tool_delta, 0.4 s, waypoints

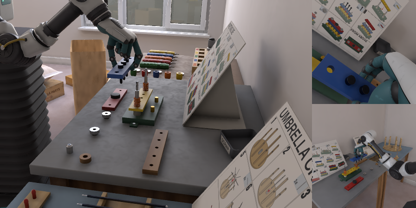R -88 257 884, 0 100 0, 99 0 -16, 38, tips 15 20 124, 23 73 125, 6 73 125, -10 43 56, -22 42 51. Base. Camera 1232, 1 40 92, 100 -3 0

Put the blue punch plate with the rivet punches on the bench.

R437453547500500500485t503531491i498484496m500485495r500500500l501499501 B500501500
